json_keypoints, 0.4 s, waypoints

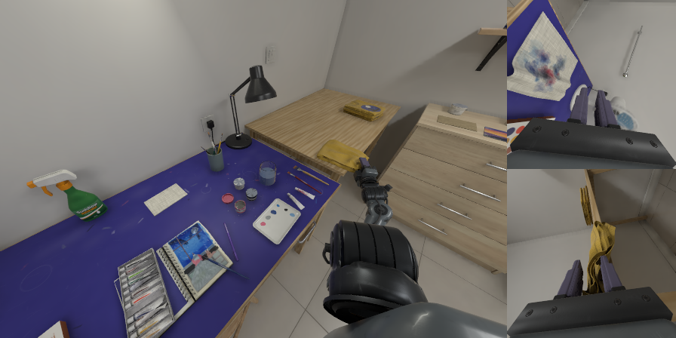R -120 -849 22, 9 -100 0, 0 0 -100, 34. L 543 321 176, 89 20 -41, 40 9 91, 18. Base. Head -72 42. Camera 186 -79 559, 23 -71 -67, -95 -31 0
{"right": {"points": [-130.4, -729.7, 22.3, -119.7, -849.3, 49.4, -119.8, -849.2, -5.0]}, "left": {"points": [436.2, 296.3, 225.0, 550.5, 322.5, 193.4, 535.6, 319.1, 159.0]}, "base": [0.0, 0.0, 0.000], "head": [-1.255, 0.734]}

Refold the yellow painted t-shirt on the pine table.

{"right": {"points": [-125.1, -725.8, 23.1, -117.3, -845.6, 50.2, -117.4, -845.6, -4.3]}, "left": {"points": [436.2, 296.3, 225.0, 550.5, 322.5, 193.5, 535.5, 319.0, 158.9]}, "base": [0.0, 0.1, 0.000], "head": [-1.253, 0.734]}
